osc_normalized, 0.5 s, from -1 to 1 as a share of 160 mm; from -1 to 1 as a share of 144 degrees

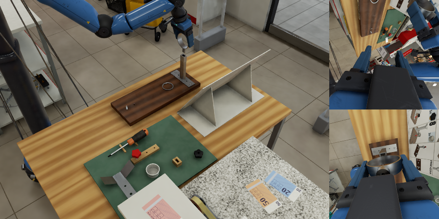R 688 -298 274, 24 8 -97, 32 -95 0, 80. L 586 -145 340, -26 -73 -63, 35 -68 65, 62. Base. Camera 195 -1421 1073, 23 66 -72, 94 -34 -1

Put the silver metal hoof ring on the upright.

[0.022, 0.046, -0.061, 0.000, 0.000, 0.000, -0.48, 0.000, 0.000, 0.000, 0.000, 0.000, 0.000, -0.32, 0.000, 0.000, 0.000]
